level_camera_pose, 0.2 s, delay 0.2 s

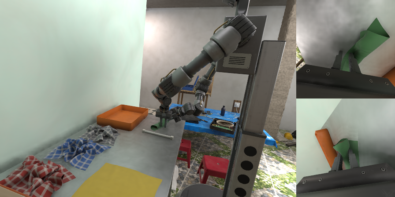R 173 426 1217, -78 56 29, 52 83 -20, 20. L 148 437 1106, 7 98 21, -94 0 34, 20. Base. Camera 452, 2 21 98, 100 -8 0
R543607554422556529552583480020 L537609527507598521406500534020 B500500500

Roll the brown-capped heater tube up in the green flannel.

R543607554422556529552583481017 L540610526508598520406500534016
